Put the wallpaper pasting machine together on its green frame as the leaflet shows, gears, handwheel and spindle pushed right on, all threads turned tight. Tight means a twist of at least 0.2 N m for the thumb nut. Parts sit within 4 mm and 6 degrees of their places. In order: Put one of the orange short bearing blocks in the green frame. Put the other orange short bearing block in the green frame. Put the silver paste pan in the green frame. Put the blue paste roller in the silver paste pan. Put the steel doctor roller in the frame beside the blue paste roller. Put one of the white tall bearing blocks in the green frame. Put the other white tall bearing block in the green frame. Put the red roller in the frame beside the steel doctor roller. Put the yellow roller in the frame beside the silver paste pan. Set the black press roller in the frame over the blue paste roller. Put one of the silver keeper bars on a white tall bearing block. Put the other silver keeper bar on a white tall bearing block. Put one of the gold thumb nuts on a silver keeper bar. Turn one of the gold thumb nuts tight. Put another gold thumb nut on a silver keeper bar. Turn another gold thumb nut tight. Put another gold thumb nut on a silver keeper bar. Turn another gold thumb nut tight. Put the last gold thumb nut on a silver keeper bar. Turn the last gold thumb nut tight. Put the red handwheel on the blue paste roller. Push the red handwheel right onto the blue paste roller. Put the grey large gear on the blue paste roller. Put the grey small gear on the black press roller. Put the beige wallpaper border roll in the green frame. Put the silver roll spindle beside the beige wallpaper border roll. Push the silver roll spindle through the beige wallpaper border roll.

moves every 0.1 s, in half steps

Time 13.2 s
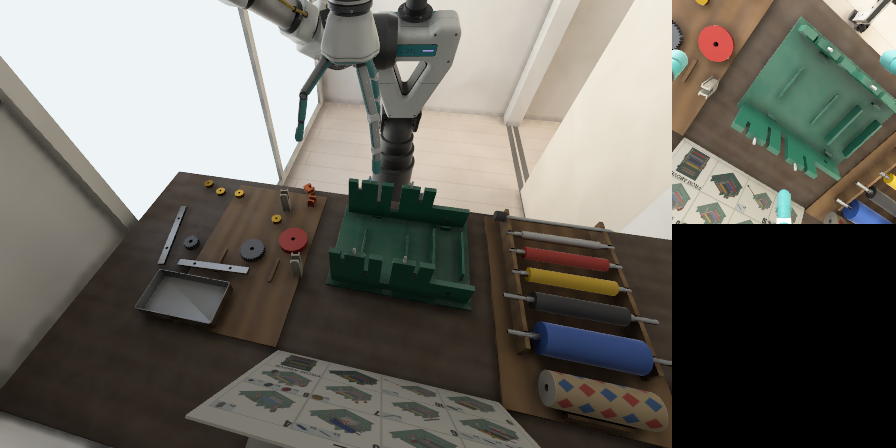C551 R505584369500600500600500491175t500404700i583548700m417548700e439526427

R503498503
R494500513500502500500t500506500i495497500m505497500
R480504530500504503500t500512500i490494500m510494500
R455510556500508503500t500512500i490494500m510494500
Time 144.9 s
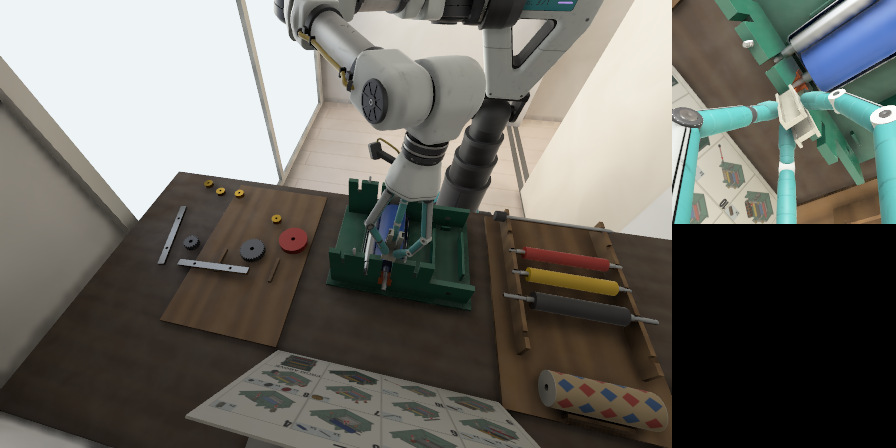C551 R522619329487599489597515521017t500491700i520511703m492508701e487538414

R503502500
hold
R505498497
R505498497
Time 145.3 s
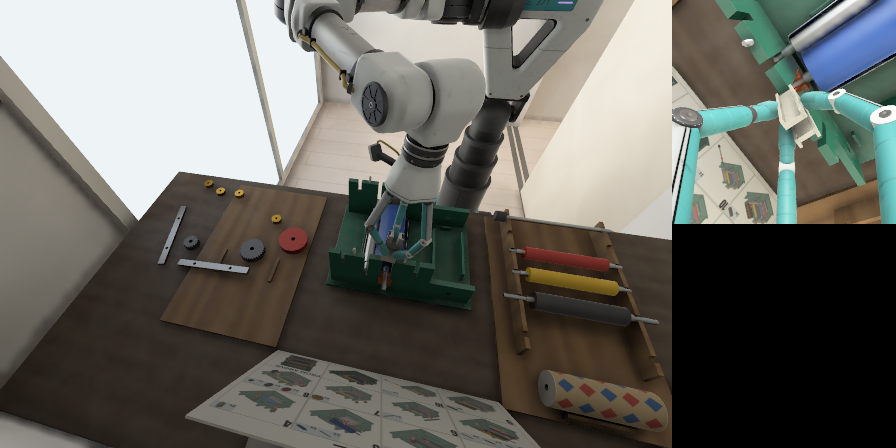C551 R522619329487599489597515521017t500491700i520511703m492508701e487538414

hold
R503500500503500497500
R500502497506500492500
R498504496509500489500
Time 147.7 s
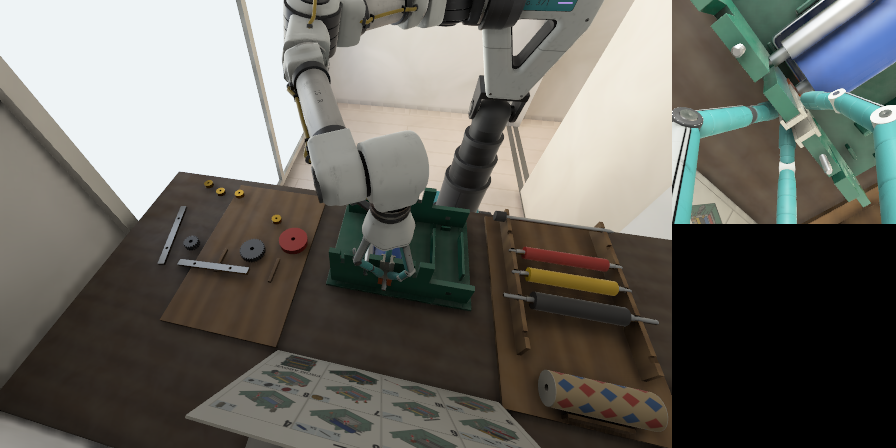C551 R521636327506600506597493522017t500491700i520511703m492508701e490549407

hold
hold
hold
Rt500494500i509505500m495497498
Rt500490500i512507500m492496498
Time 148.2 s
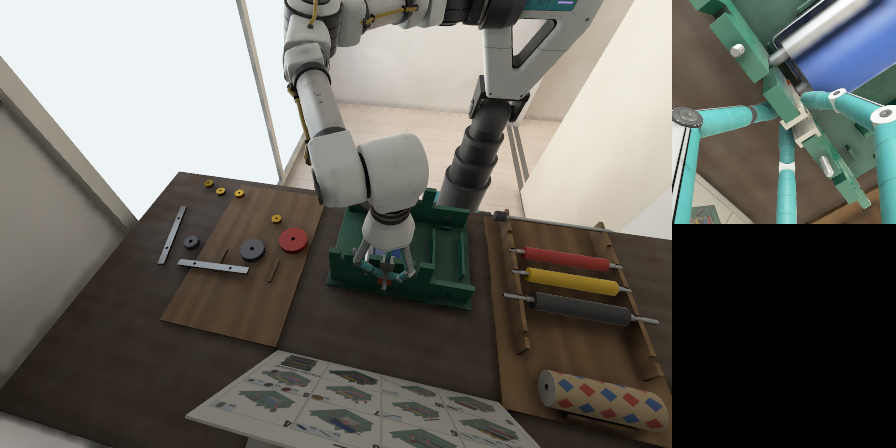C551 R521636327506600506597493522018t500490699i521512703m491508700e490549407

Ri512507500m490496498
Rt500497500i507504499m498500500
Rt500503500m503502501
Rt500505500m505502501
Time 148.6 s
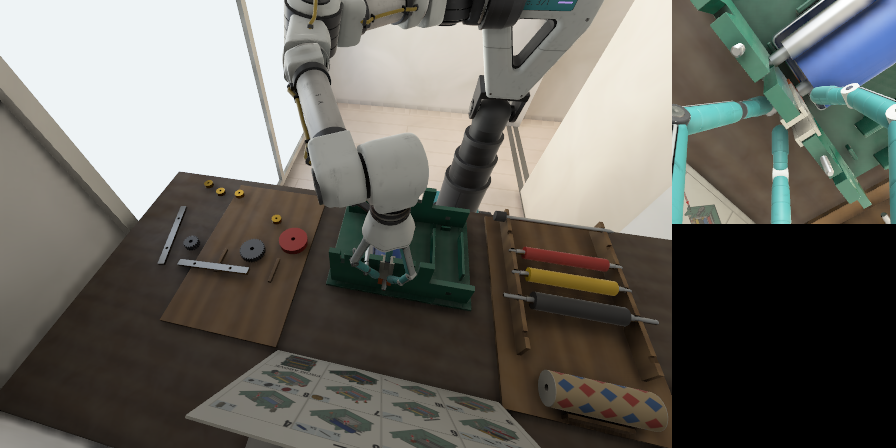C551 R521636327506600506597493522033t500483700i531517701m485506699e490549407

Ri502501500
R502498501i497499500
Ri494497501
Ri491495501
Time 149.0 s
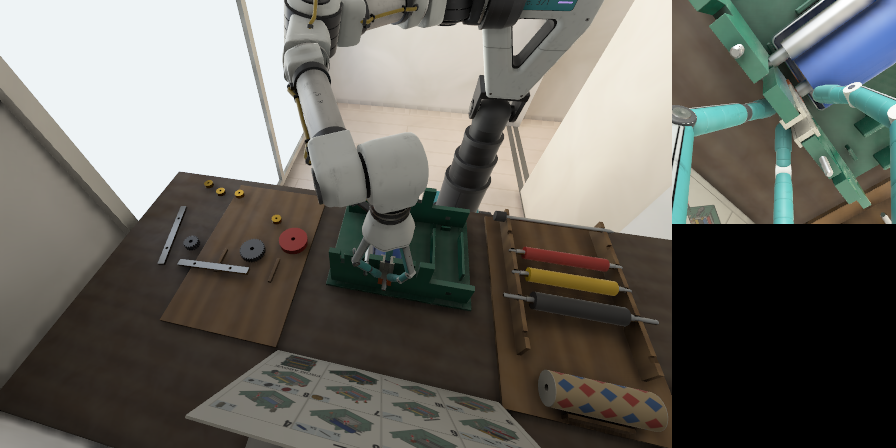C551 R521636328506600506597493522029t500487700i530517702m488506699e490549407

Ri489494501
Ri489494500
Ri498499499
Ri506503498
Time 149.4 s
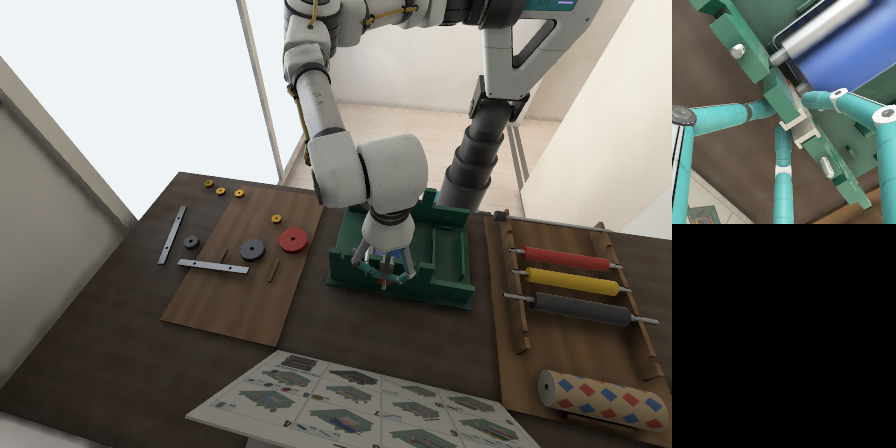C551 R521636327506600506597493522022t500487700i522513702m488506699e490549407

Ri507504497
Ri508505498
Ri504502499
Ri501501500
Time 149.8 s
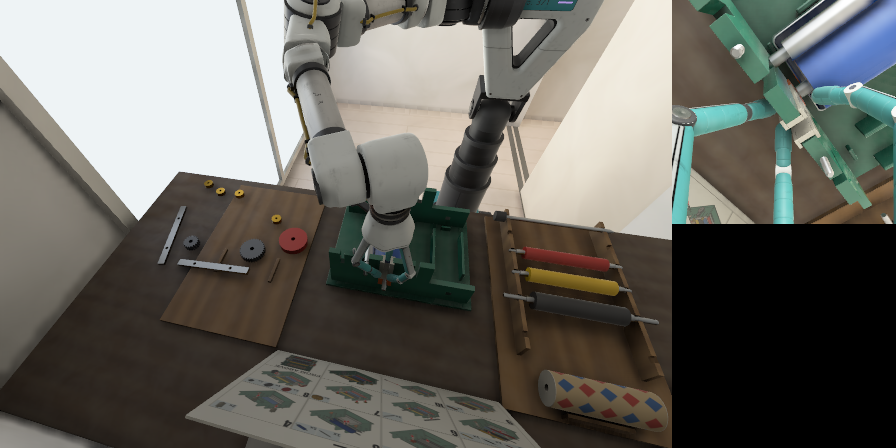C551 R521636327506600506597493522028t500487700i530517700m488506699e490549407

hold
R503492500
R501480498
R501460496
R501432498
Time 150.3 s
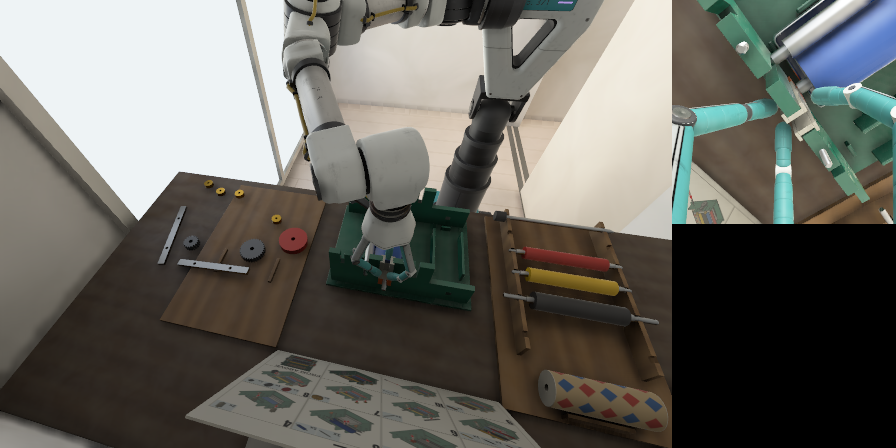C551 R521633327506600506597493522028t500487700i529517700m488506699e490548407

R503412500
R502412501
R504426501
R502454501
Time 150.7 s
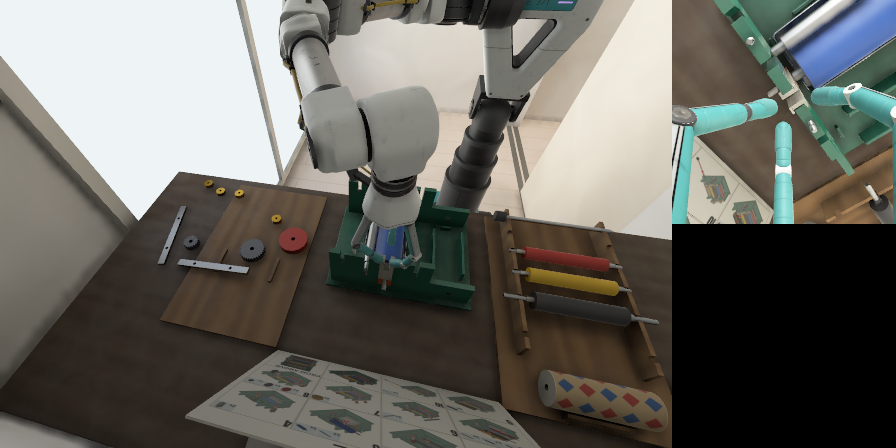C551 R521620327506600506597493522028t500487700i529517700m488506699e490543408

hold
R502492501
hold
hold
R513482503t500491500i490494500m493505500
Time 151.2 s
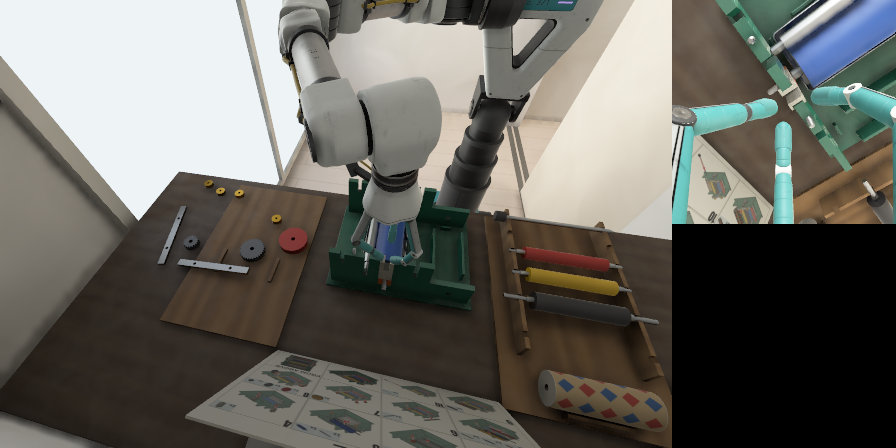C551 R521618327506600506597493522028t500487700i529517700m488506699e490542408

R527470505500498500500t500486500i495497500m488508500
R566468508t500482500i502501500m484510500
R603476514499498502500t500486500i509505500m487508500
R636488518497498503500
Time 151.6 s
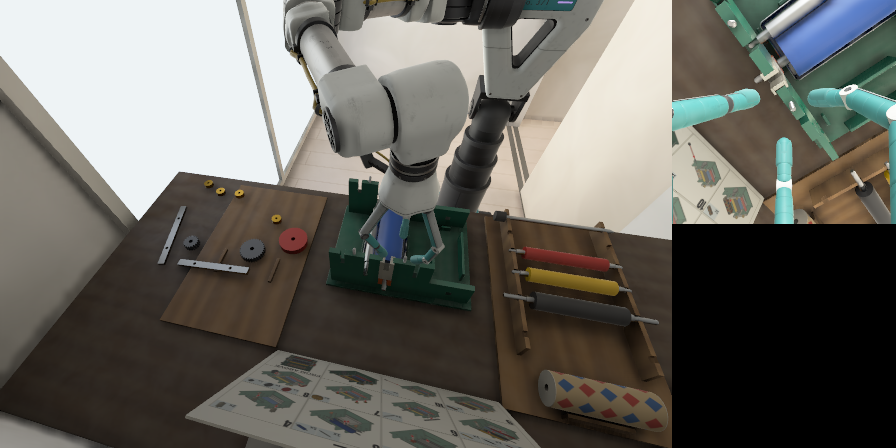C551 R528615328506600506597493522053t500467700i528516700m472517699e492540406

R655494521497496503500e536484460
R665496521497496503500m499500500e546484452
R668498521497496503500e554480448
R668498521
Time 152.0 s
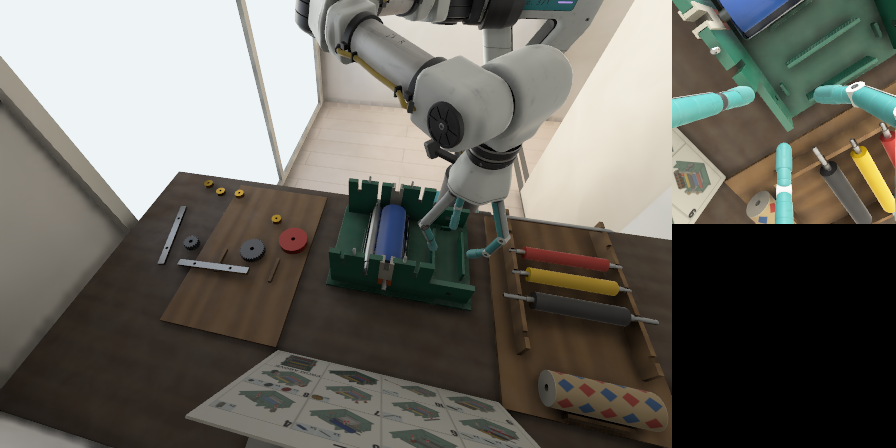C551 R550614330504600505597495524060t500464700i532518700m469518699e499537399

R668498521496496502500
R668498524
R668498524496496502500
R668498524
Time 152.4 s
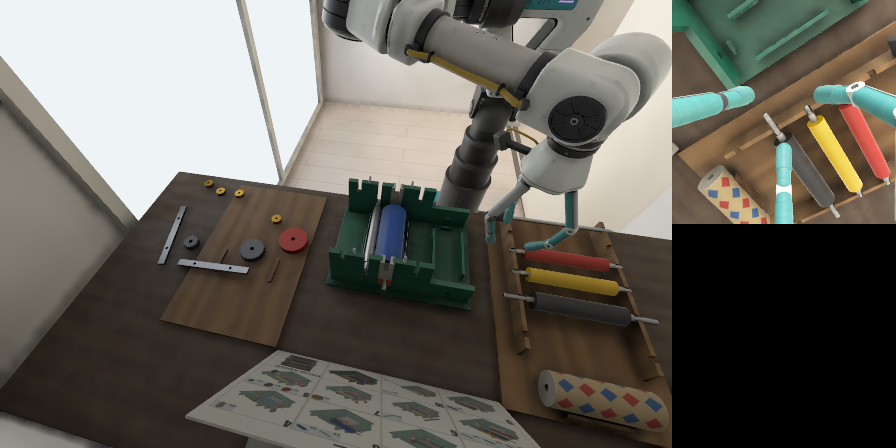C551 R580614333502600503596498526060t500464700i532518700m469518699e511535389

R667498522496496502500
R664502520
R656510519496496502500
R634540518e598514455
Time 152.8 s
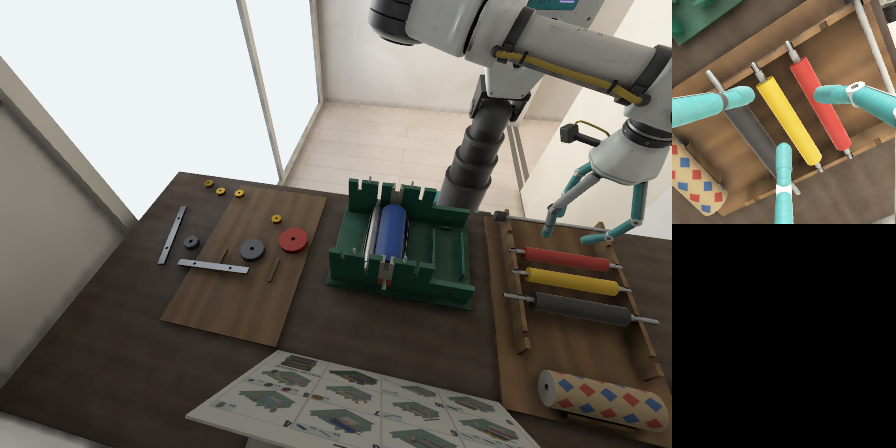C551 R603614336500600501596499528060t500464700i532518700m469518699e529533379

R606572516e581528463
R572602511
R546614507
R525604505
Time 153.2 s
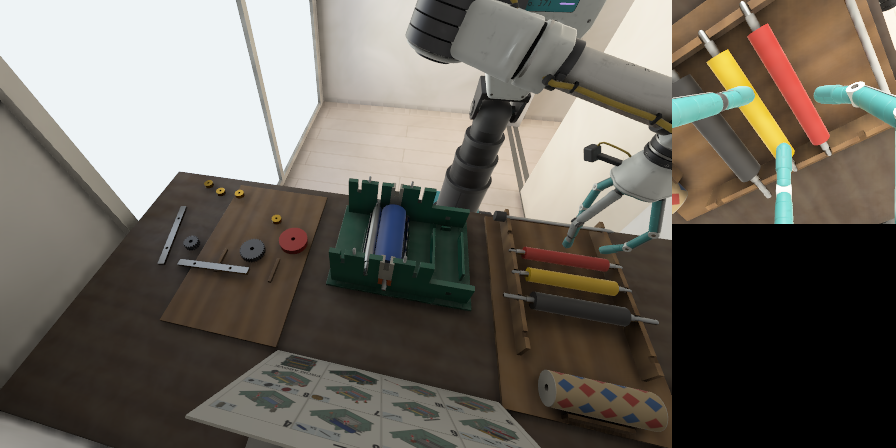C551 R621629338500600500596500529060t500464700i532518700m469518699e541539373

R512580505
R506548502
hold
hold
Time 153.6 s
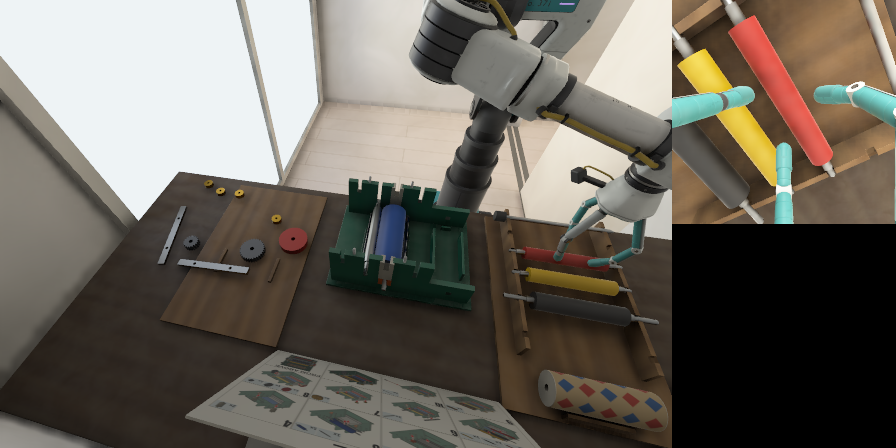C551 R622639339500600500596500529060t500464700i532518700m469518699e542545372

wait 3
R502498501
hold
R500498500
hold
hold
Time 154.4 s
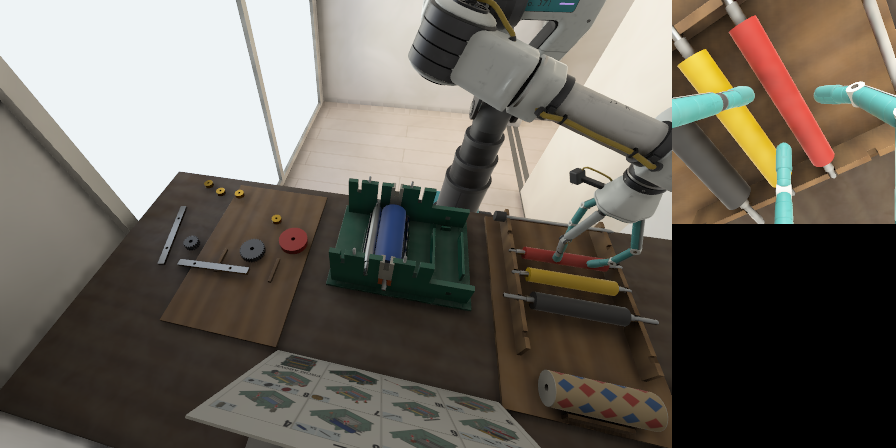C551 R622640338500600500596500529060t500464700i532518700m469518699e542545372

hold
R502516501
R502532501
R502546501
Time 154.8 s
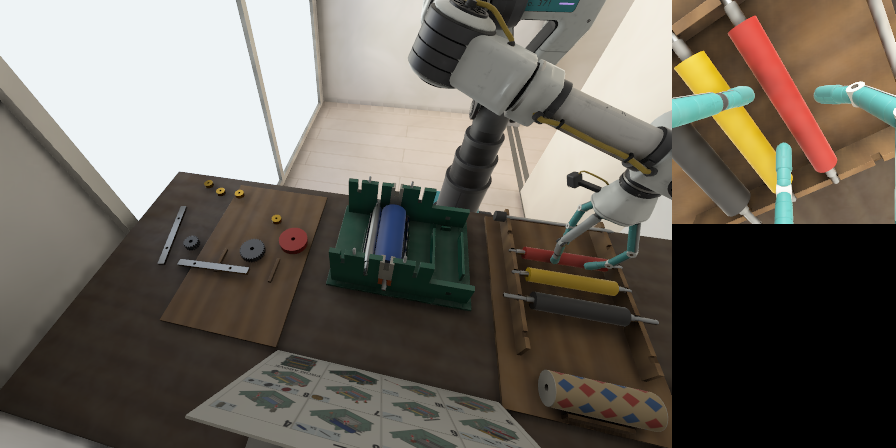C551 R622642338500600500596500529060t500464700i532518700m469518699e542546372

R503544503
R503530503
hold
hold
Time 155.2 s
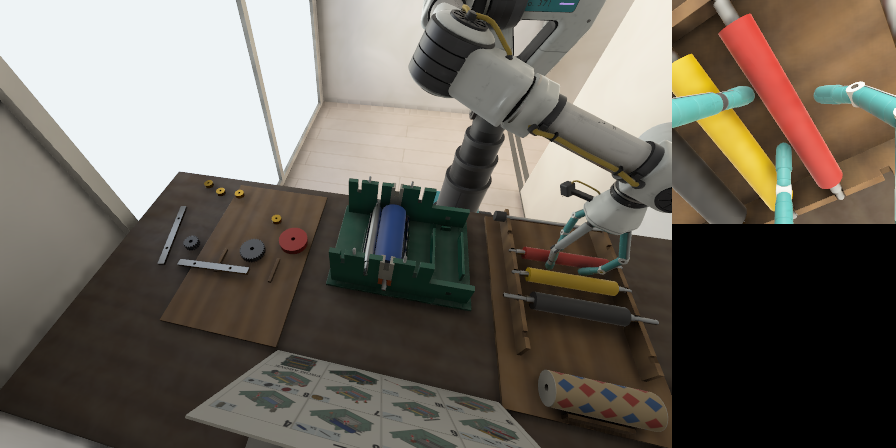C551 R622647338500600500596500529060t500464700i532518700m469518699e543550371

R502500501
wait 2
Rt500513500i489493501m512493500
hold
Rt500510500i488493500
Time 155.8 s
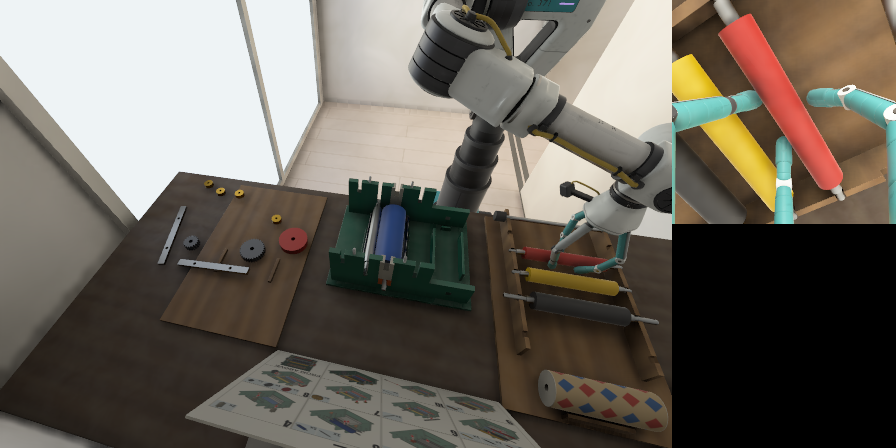C551 R622648338500600500596500529040t500474700i523513701m478513700e543550371

Rt500505500i488493499
Rt500504500i486492498m502499500
Rt500505499m504499500
Rt500507498m506499500
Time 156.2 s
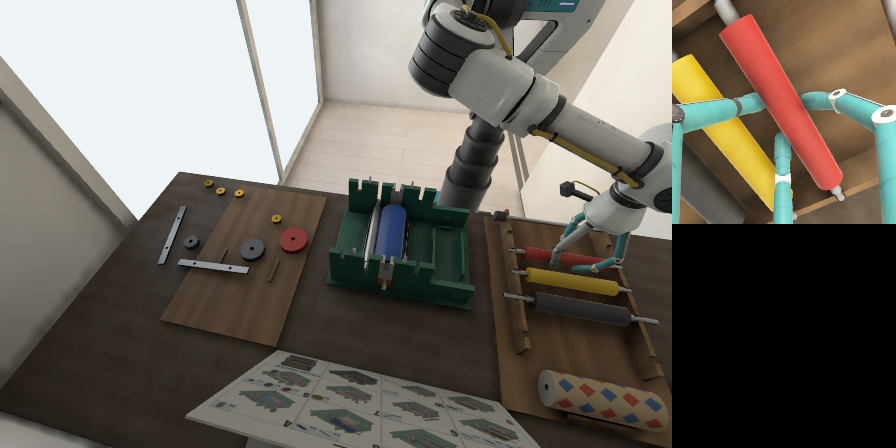C551 R622648338500600500596500529034t500476700i520511702m479511700e543550371

Rt500508497m507500499
Rt500508497m508500498
Rt500507497m508501497
hold
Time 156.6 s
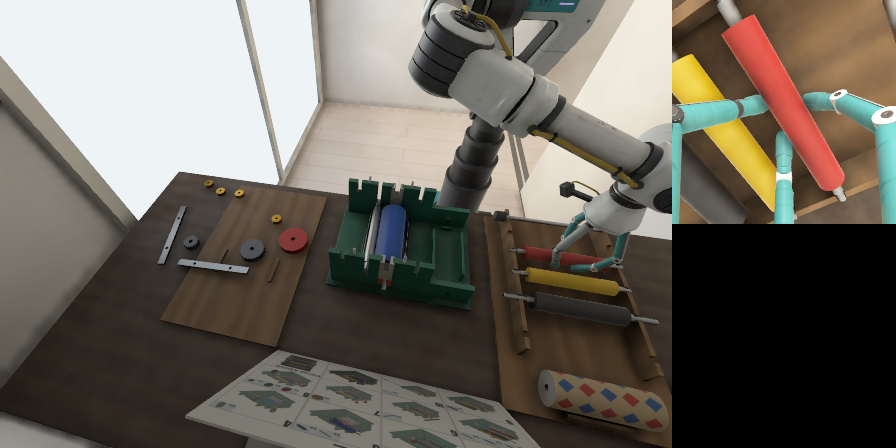C551 R622648338500600500596500529032t500479698i520513703m481511700e543550371

hold
hold
R503476503
R503454503
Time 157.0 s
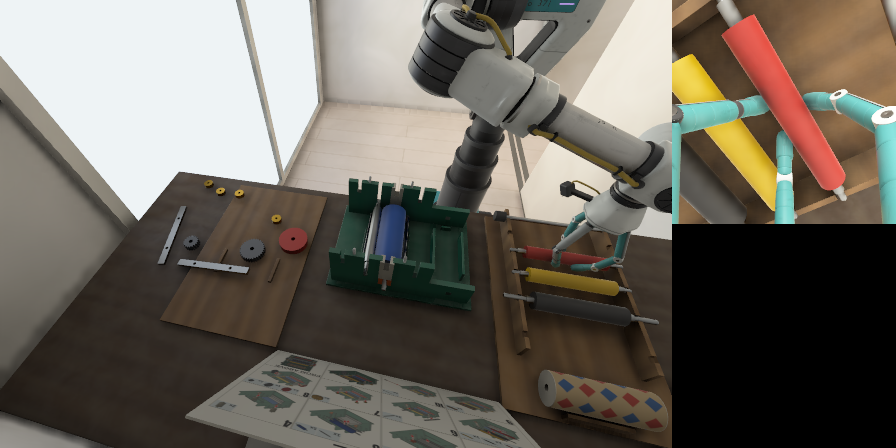C551 R622647338500600500596500529031t500480698i520513703m482511699e543550371

R502432501
R499418502
R493398502
R485384506
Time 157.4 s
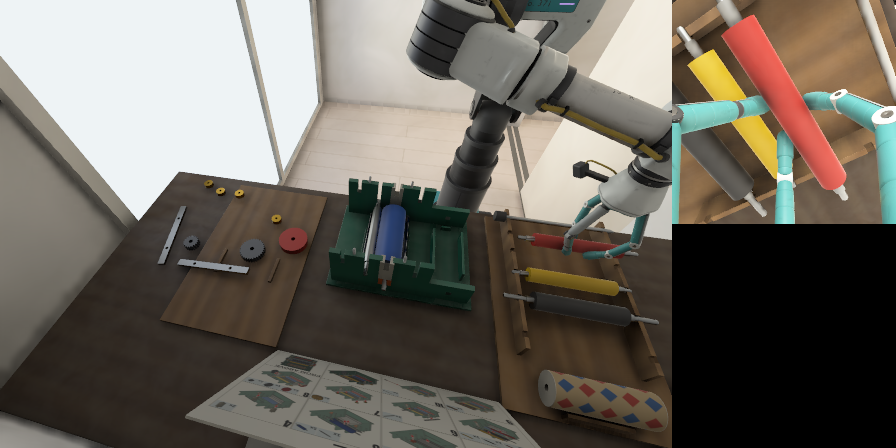C551 R621633338500600500596500529031t500480698i520513703m482512699e541543372

R467378509500492500500
R444388513502484501500
R412418518502468501500
R383450524503456500500
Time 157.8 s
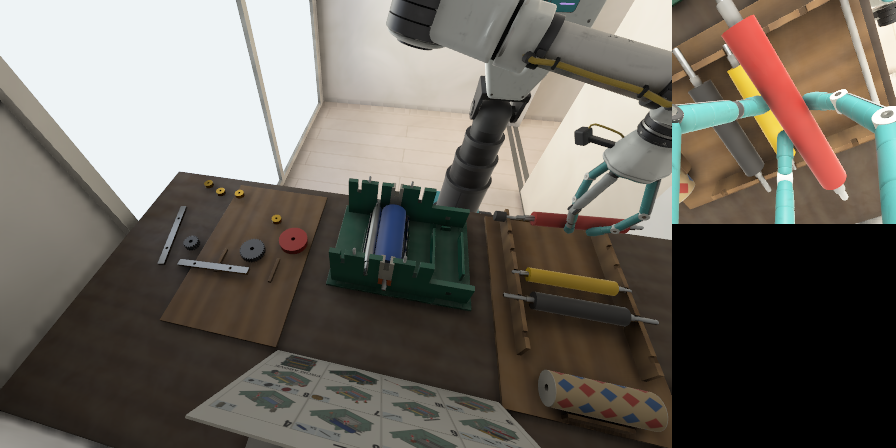C551 R611617340500600500592500539031t500480698i520513703m482512699e533534377

R361474529501444498500
R348488532501438498500e371506572
R344494533501434498500
R344496533503434500500
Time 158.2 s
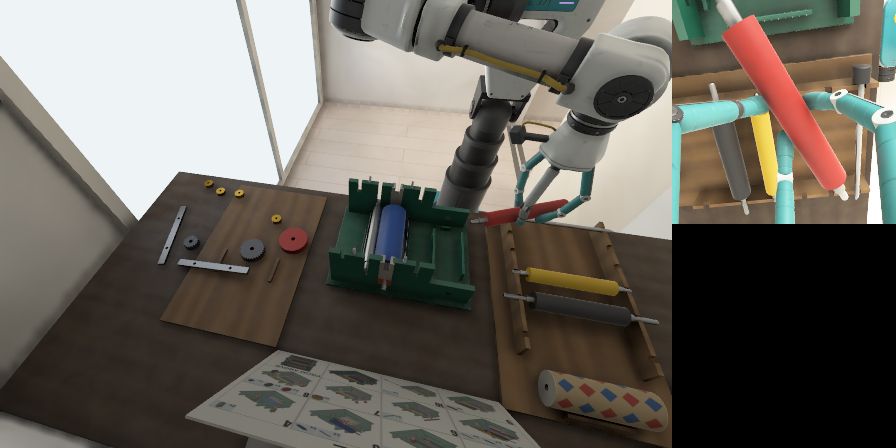C551 R586615345502600500574499568031t500480698i520513703m482512699e512534388

R345498535503434500500
R344498533503434500500
R344496533503434500500
R344496533502434501500e413518607
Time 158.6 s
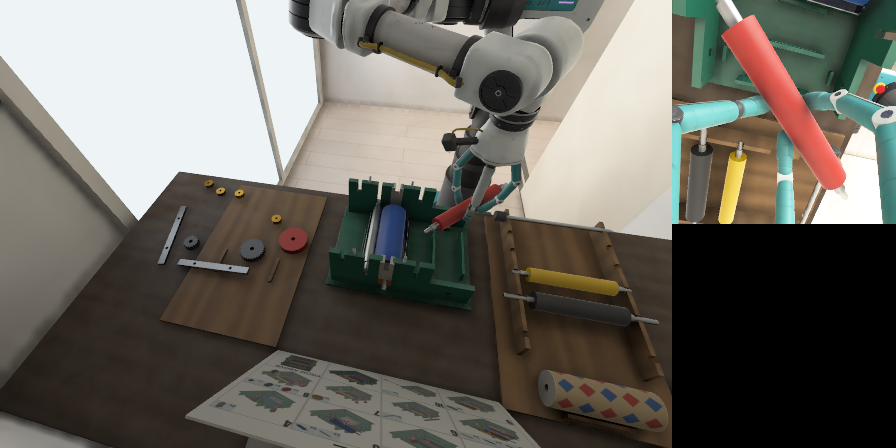C551 R560615350502600502544497590031t500480698i521513703m482512699e494538404

R344496533502434501500e423518607
R345496532500432500500e430516611
R344496533501432498500
R344496533501432498500
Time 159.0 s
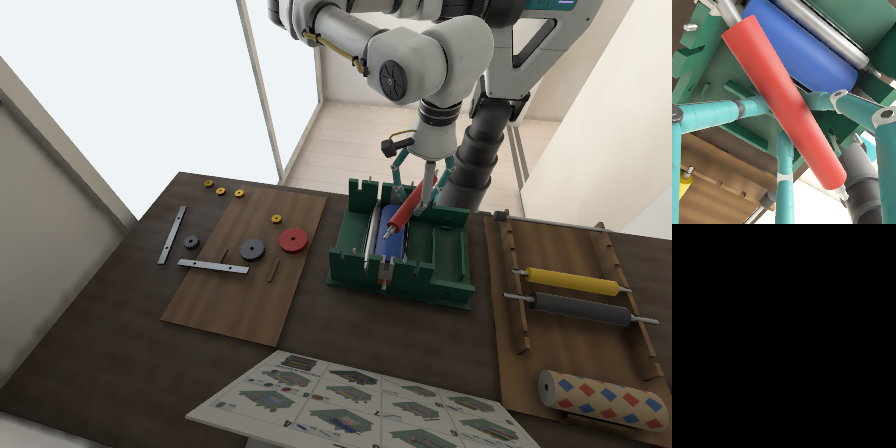C551 R535615355502600503508497600031t500480698i521513703m482512699e482541422

R344496533503434500500
R351498531503436500500
R380514525502450501500
R416532519500464500500
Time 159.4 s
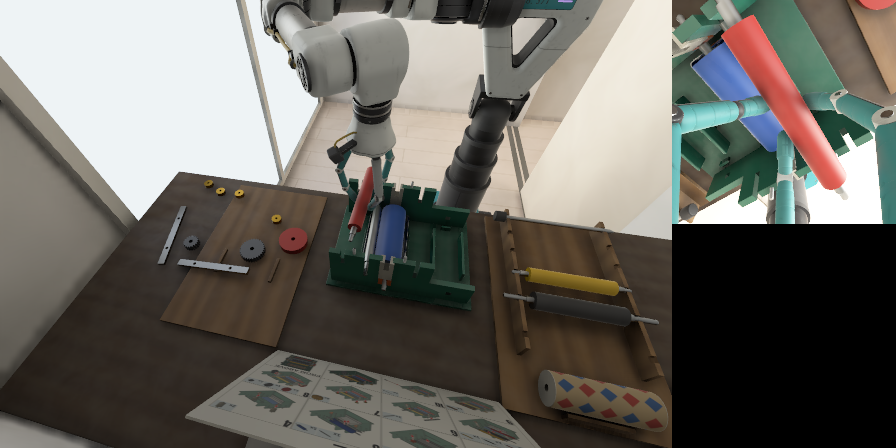C551 R511616360501600504476496597031t500480698i521513703m482512699e475545437

R454546511
R479548506
R495534503
R503516503500498503500
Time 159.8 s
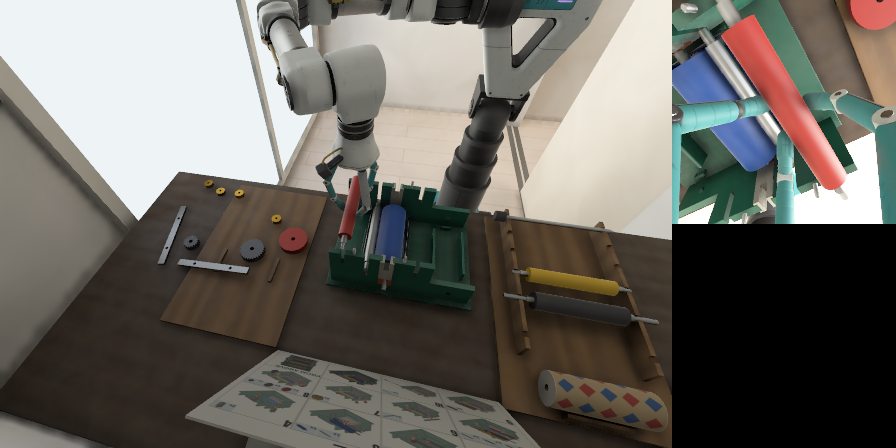C551 R507624361501600505470496595031t500480698i521513703m482512699e474548440

R504502501
hold
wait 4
R504494501
hold
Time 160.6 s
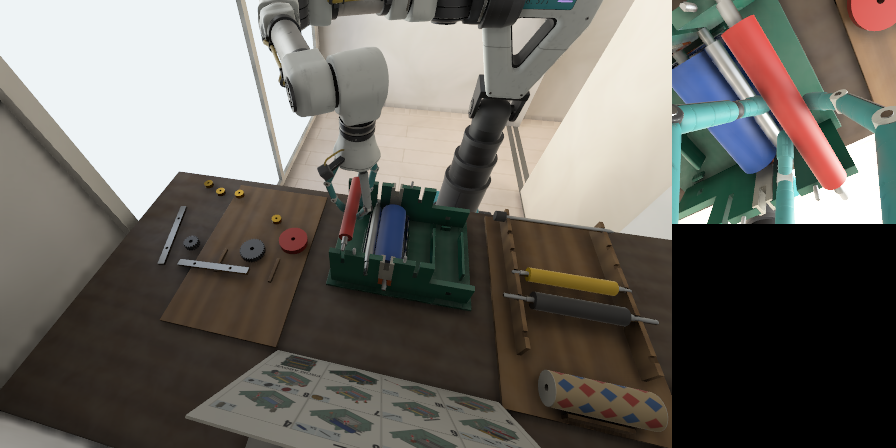C551 R507624361500600505469496595031t500480698i521513703m482512699e474548440

hold
R503498500500502500500
R503504500
R503508497500504500500
R503510500
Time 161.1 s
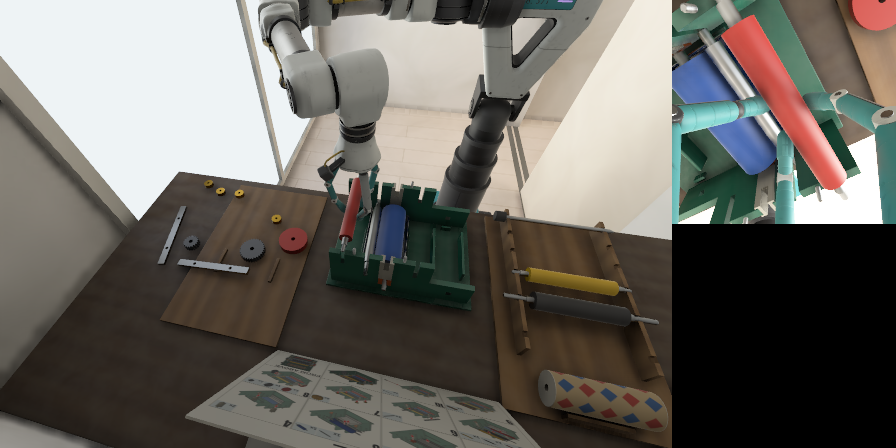C551 R507625360500600505470496595031t500480698i521513703m482512699e474548439

R503508500
R502506501
R503504500
R501502498
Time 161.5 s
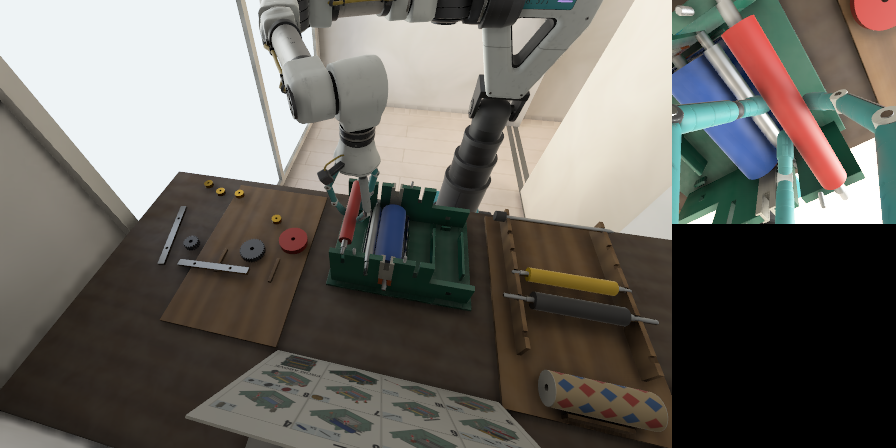C551 R507627360500600505471495596031t500480698i521513703m482512699e474549439

R503500497
R501500498
R503500500
R502504501
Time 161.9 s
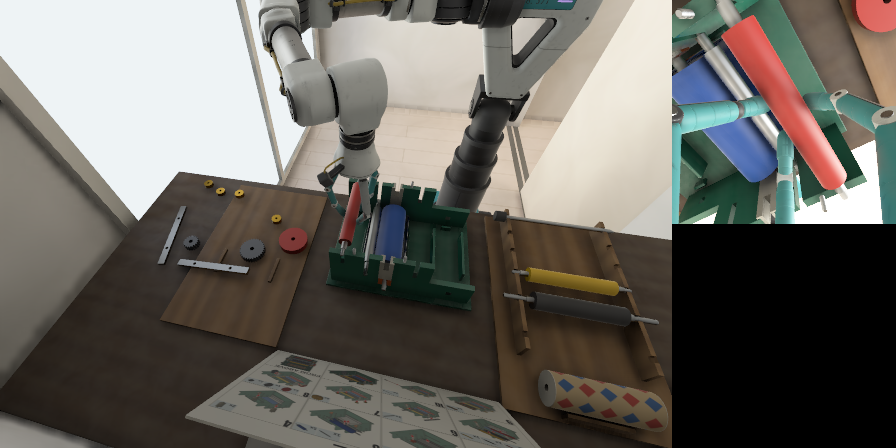C551 R507627359501600505471495596031t500480698i521513703m482512699e474549439

R503506503497500500500
R503506503496500502500
R503504503494500500500
R503502503
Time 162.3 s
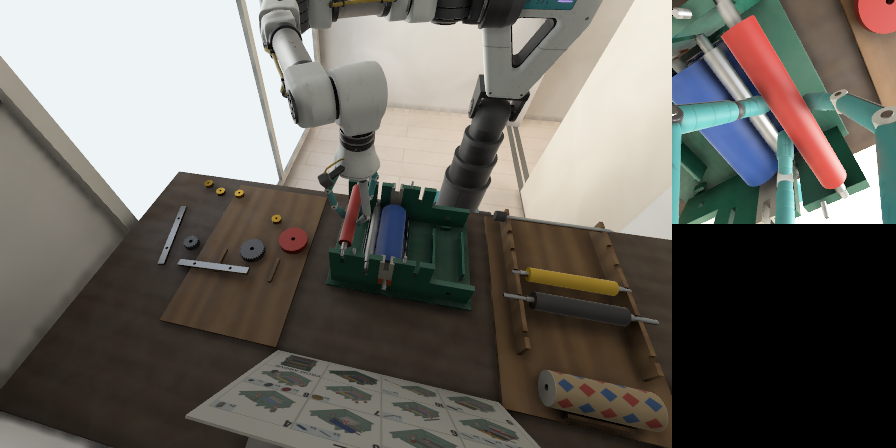C551 R507629359500600503471497596031t500480698i521513703m482512699e474550440

R503502503496500502500
hold
R503498503
R503496503500500500500
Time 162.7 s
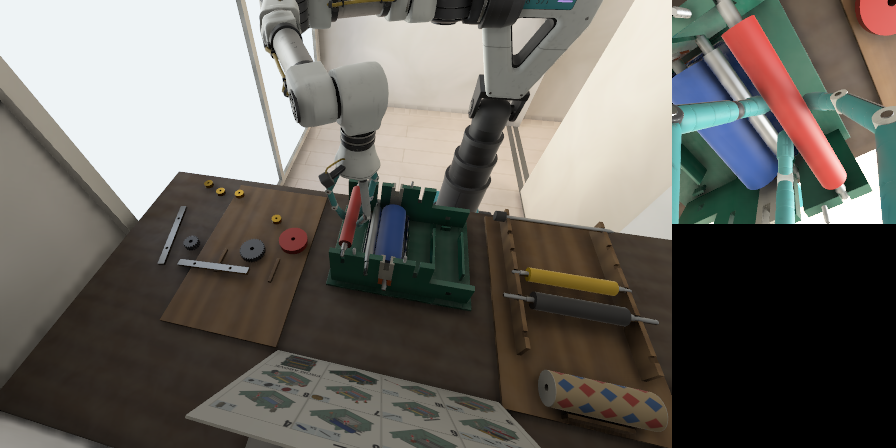C551 R507630359500600501471499596031t500480698i521513703m482512699e474550441

hold
hold
R503508503e500498500
R503518503
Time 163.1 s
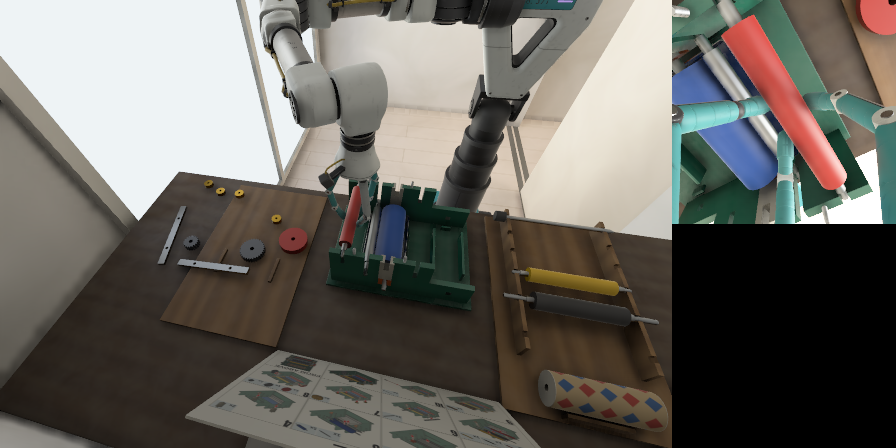C551 R507631360500600502471498596031t500480698i521513703m482512699e474550441

R503524503
R503522503
R503518503
R503512503
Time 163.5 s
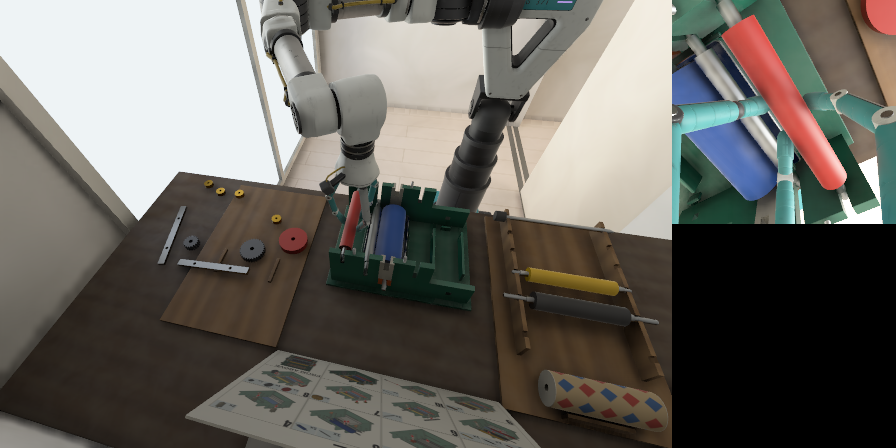C551 R507634360500600502471498596031t500480698i521513703m482512699e474550440

R502506501
hold
hold
hold
Rt500498501i491493497m499499500
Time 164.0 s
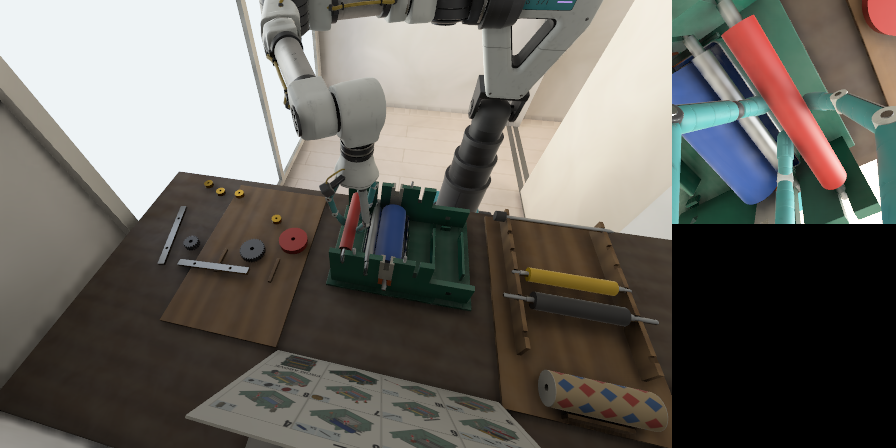C551 R507636360500600502471498596031t500480698i521513703m482512699e474551440

Rt500499500i497498499m499500500
Ri500501500m500501500
Rt500501499i501501500m500502500
Rt500499500i501501500m499502500
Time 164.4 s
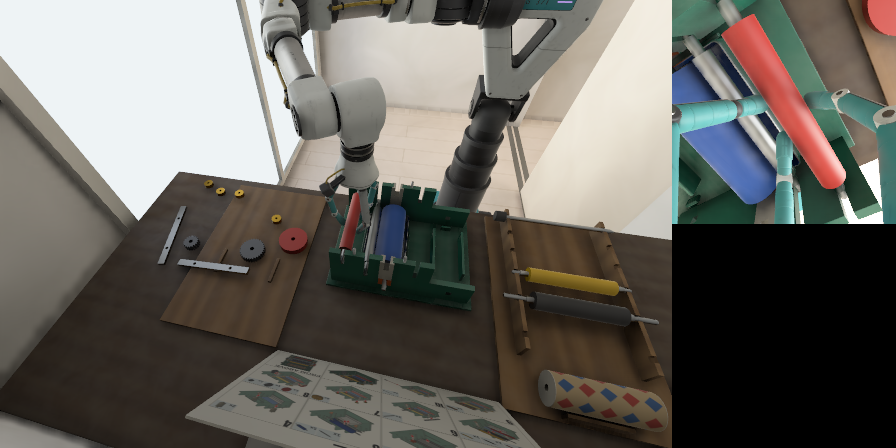C551 R507635360500600502471498596034t500479698i522514703m481512699e474551440

R503498503t500498500i502501500m498502500
Rt500493501i505503499m495503500
Rt500490501i508504497m493503500
Rt500493501i504502497m495502500
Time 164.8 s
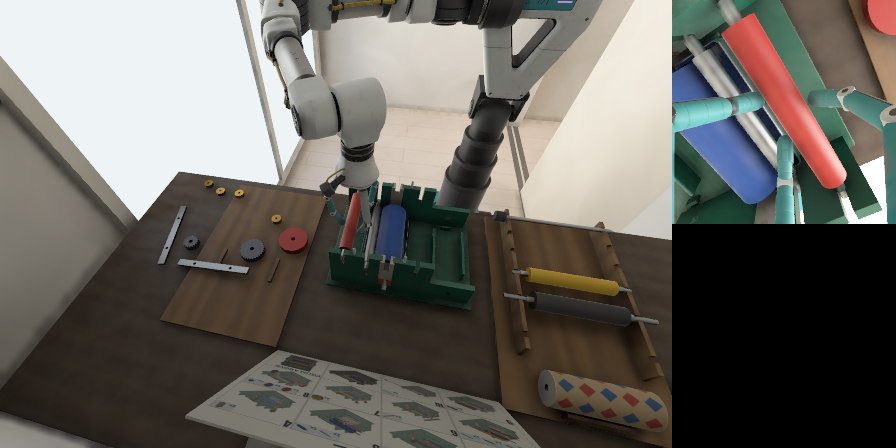C551 R507636360500600502471498596044t500473698i526516702m477515699e474551440

Rt500498500i501499498
Ri498498499
hold
R502492501t500500501
R502474501
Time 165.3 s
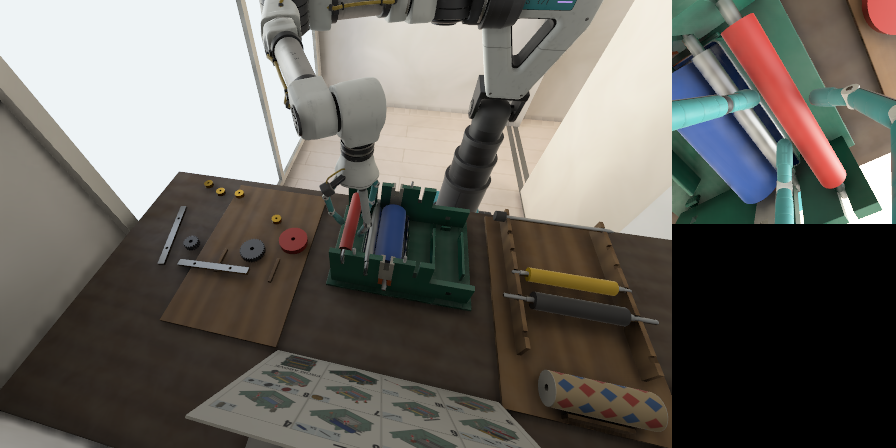C551 R507635360500600502471498596050t500469699i527516700m473516699e474551440

R503452500
R504436501
R503436503
R503454503
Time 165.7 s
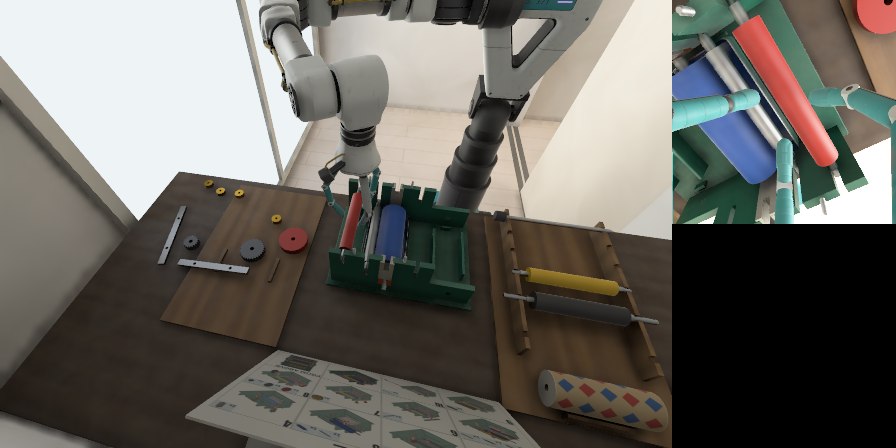C551 R507626360500600501471499596050t500469700i527516700m473516699e474549441

R502474501
R502488501500500500500
hold
hold
hold
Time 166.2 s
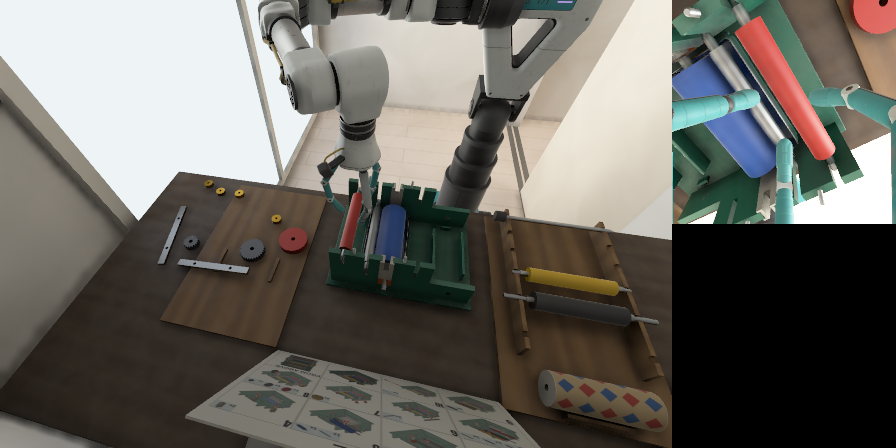C551 R507624360500600501471499596050t500469700i527516700m473516699e474548441

R524500497500502500500t500494500i504502500m495502501
R546502489499506502500t500493500i505503500m494503501
R582504480499510502500e514492452
R609506469499514502500m498501500e524492428
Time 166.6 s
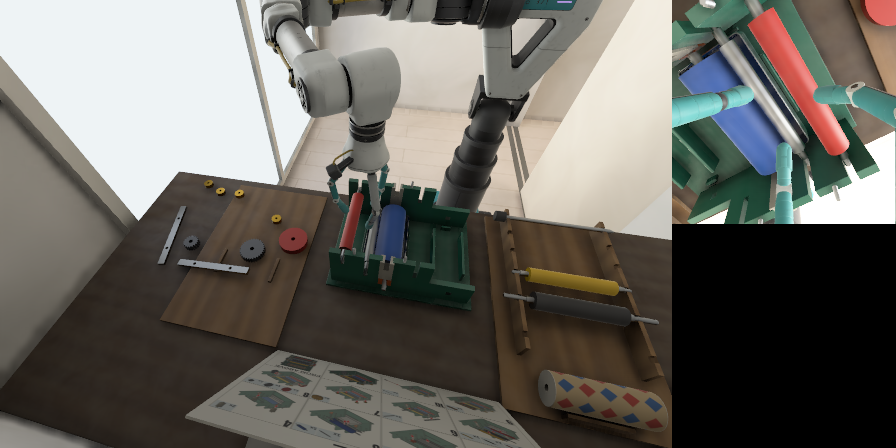C551 R513625358500600501474499596061t500463700i532518699m468518700e475548437

R632508464500518500500e533488411
R647508459500520500500
R654510460498520499500
R657510459498520499500
